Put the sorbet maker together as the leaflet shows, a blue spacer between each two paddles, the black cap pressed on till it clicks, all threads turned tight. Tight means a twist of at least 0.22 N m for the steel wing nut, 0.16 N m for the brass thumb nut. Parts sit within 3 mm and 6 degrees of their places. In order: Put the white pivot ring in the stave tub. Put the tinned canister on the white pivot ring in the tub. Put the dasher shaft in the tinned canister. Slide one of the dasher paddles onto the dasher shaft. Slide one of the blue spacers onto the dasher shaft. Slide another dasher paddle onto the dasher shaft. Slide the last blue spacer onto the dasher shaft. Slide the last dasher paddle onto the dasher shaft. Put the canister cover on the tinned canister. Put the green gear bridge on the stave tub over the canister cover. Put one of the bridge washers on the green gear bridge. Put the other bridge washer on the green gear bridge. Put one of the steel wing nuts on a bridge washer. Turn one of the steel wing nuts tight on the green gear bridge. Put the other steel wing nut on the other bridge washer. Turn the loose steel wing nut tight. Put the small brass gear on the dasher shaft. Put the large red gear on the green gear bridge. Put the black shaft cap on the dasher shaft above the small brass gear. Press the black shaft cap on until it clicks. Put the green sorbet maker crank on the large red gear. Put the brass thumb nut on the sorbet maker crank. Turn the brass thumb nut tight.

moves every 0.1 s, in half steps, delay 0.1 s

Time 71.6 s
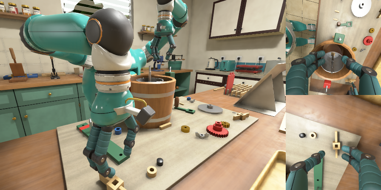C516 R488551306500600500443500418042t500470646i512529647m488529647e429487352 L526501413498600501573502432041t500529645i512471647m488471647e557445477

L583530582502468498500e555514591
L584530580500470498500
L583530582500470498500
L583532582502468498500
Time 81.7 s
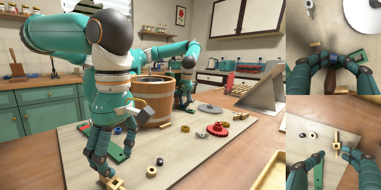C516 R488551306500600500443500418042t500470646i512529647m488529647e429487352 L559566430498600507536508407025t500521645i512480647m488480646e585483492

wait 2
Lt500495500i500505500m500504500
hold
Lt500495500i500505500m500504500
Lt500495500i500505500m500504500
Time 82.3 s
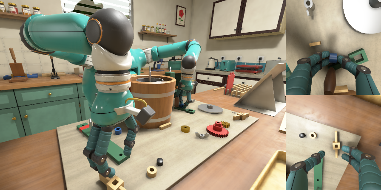C516 R488551306500600500443500418042t500470646i512529647m488529647e429487352 L559566430498600507536507407017t500517645i512483647m488483646e584483492

Lt500495500i500505500m500504500
Lt500501500i500502500m500504500
Lt500499499m500501500
Lt500495498i500504498m500502499
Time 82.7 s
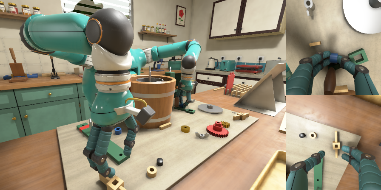C516 R488551306500600500443500418042t500470646i512529647m488529647e429487352 L559566430498600507536507407013t500516646i512485647m488486647e584483492

Lt500491497i500506498m500503499
Lt500490496i500507497m500505497
Lt500491497m500506498
Li500508497
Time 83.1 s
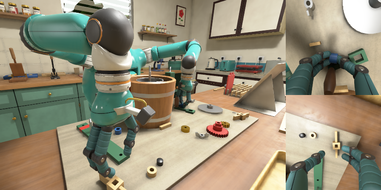C516 R488551306500600500443500418042t500470646i512529647m488529647e429487352 L559566430498600507536507407010t500513645i512486647m488486646e585483492

hold
hold
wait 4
L502486500500502500500
L505474503498506500500
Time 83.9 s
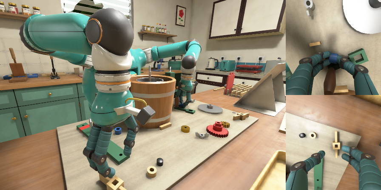C516 R488551306500600500443500418042t500470646i512529647m488529647e429487352 L559566430498600507536507407010t500513645i512486647m488486646e584483492

L516476503498524500500
L525488505500546500500
L532496502500562500500
L534498503500568500500
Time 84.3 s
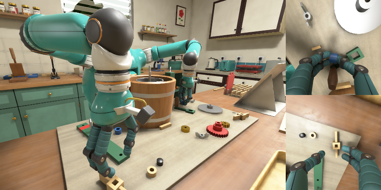C516 R488551306501600500443500418042t500470646i512529647m488529647e429487352 L562561431499600507518507402010t500513645i512486647m488486646e585481494

L534500503500570498500e504502511
L532502502498566498500e502498509
L522508502500546498500
L512516500500526500500
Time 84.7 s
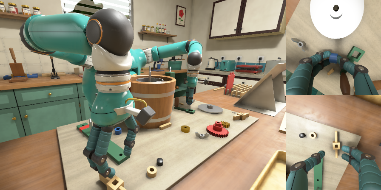C516 R488551306500600500443500418042t500470646i512529647m488529647e429487352 L569561431502600506469507405010t500513645i512486647m488486646e586482497

L504522501
L500520500
hold
hold
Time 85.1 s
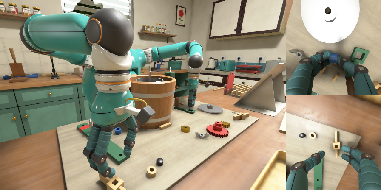C516 R488551306500600500443500418042t500470646i512529647m488529647e429487352 L571565431503600506458507410010t500513645i512486647m488486646e586484496

L500500500
hold
Lt500495498i500506498m500505498
Lt500498499i500502499m500502499
Lt500501500i500499500m500499500
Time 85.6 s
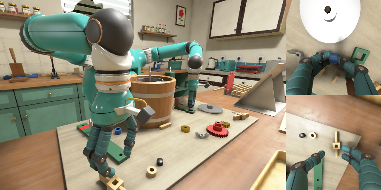C516 R488551306500600500443500418042t500470646i512529647m488529647e429487352 L571566431503600506458507409010t500513645i512486647m488486646e586484496

Lt500502500i500498500m500498500
Lt500503500i500497500m500496500
Lt500504500i500496500m500496500
Lt500513500i500489500m500488500
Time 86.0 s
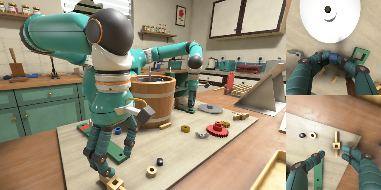C516 R488551306500600500443500418042t500470646i512529647m488529647e429487352 L571566431503600506458507409016t500516645i512483647m488483646e586484496

Lt500513500i500488500m500489500
Lt500510500i500491500m500491500
hold
hold
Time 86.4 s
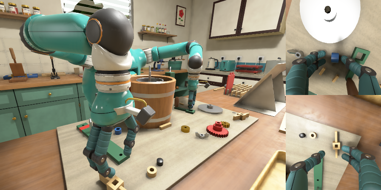C516 R488551306500600500443500418042t500470646i512529647m488529647e429487352 L571566431503600506458507409040t500529645i512472647m488472647e586484496

Lt500501500
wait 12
L502494502
L503490505
L503488505
L503490505
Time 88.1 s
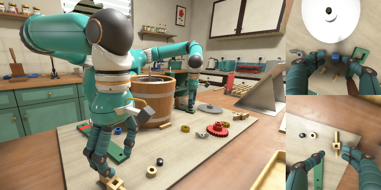C516 R488551306500600500443500418042t500470646i512529647m488529647e429487352 L571564432503600506458507409042t500530645i512471647m488471647e586484497

L503494507
L503496507
L505496507
L504494509
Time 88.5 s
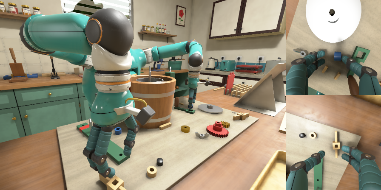C516 R488551306500600500443500418042t500470646i512529647m488529647e429487352 L571563433503600506458507409042t500530645i512471647m488471647e586483499

L504494511
L506494511
L506494511
L506494511
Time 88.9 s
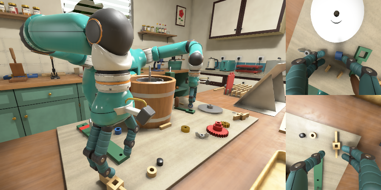C516 R488551306501600500443500418042t500470646i512529647m488529647e429487352 L573562435503600506458507409042t500530645i512471647m488471647e587482501

L506496511
L505498513
L505500513
L506498511
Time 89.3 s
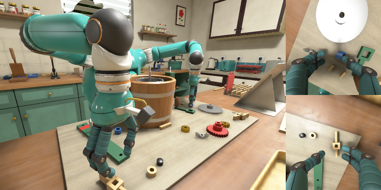C516 R488551306501600500443500418042t500470646i512529647m488529647e429487352 L574561438503600506458507409042t500530645i512471647m488471647e587482504

L503486505
L497472493496500501500
L489466482491500504500
L486472477491500504500
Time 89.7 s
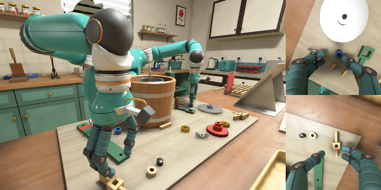C516 R488551306500600500443500418042t500470646i512529647m488529647e429487352 L574558439503600505458505409042t500530645i512471647m488471647e587481506

L491484482493500503500
hold
hold
hold
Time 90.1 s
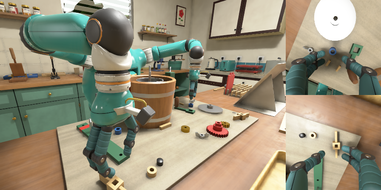C516 R488551306500600500443500418042t500470646i512529647m488529647e429487352 L572554435500600500458500409042t500530645i512471647m488471647e587480506

hold
L500524500
L500546500e502510492
L502552502e502516488
L500546500e504518493
